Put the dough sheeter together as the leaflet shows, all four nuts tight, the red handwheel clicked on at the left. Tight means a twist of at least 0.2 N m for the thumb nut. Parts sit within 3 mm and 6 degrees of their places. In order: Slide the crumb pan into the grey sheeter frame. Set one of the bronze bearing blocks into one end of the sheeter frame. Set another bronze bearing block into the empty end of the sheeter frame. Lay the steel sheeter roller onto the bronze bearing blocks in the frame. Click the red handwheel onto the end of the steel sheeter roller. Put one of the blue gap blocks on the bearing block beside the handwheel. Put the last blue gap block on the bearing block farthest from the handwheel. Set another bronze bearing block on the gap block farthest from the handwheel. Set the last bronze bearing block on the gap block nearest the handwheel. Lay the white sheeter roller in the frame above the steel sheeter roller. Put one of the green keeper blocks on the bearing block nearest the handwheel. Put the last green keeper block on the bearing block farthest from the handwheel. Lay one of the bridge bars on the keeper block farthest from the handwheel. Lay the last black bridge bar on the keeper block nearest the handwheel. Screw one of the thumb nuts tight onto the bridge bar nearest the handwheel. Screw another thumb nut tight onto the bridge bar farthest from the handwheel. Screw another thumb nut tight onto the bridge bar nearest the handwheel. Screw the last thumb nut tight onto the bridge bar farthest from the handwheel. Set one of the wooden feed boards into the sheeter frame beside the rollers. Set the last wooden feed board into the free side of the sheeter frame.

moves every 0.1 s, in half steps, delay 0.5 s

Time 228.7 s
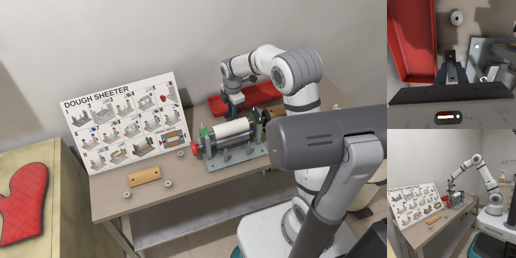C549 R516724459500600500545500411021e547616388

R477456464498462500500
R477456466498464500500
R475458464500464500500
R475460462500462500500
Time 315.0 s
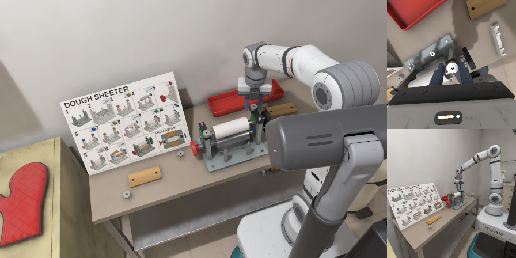C549 R533699438500600500600500497033e562605357

R500498500500390500500
R500500500500390500500
R500500500500388500500
R500500500500388500500
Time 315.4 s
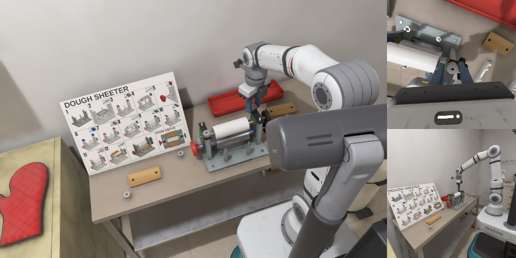C549 R533699438500600500570501572033e562605358

R500500500502390500500
R500500500502390500500
R500498498500390500500
R500500500500390500500
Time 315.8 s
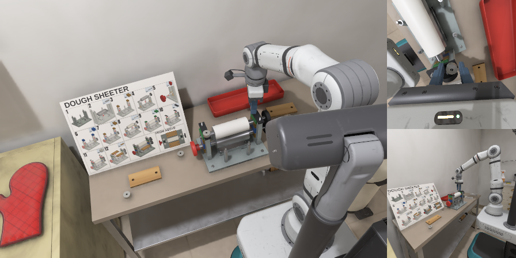C549 R533699438500600499483501599033e562605358

R500500500500418500500
R500500500500464500500
R500500500500492500500
R500500500500500500467
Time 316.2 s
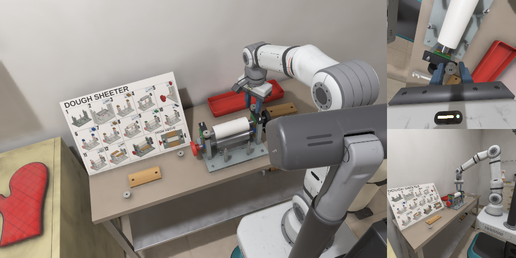C549 R533699438500600500421500562033e562605358

hold
hold
hold
hold
